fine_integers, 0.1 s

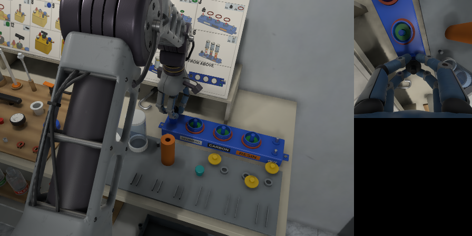R 926 50 90, 0 0 -100, -96 29 0, 8, tips 19 -10 146, 18 13 145, -18 12 146, -18 -11 146. Camera 287 -162 748, 66 21 -72, 32 -95 2
92645,4964,8975,18771,-25169,62,756,1865,-1036,14574,1842,1319,14541,-1842,1246,14607,-1842,-1092,14579

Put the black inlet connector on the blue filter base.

92710,5015,8401,19061,-24957,65,0,1723,-296,14259,1892,292,14132,-1742,54,14167,-1742,-79,14170
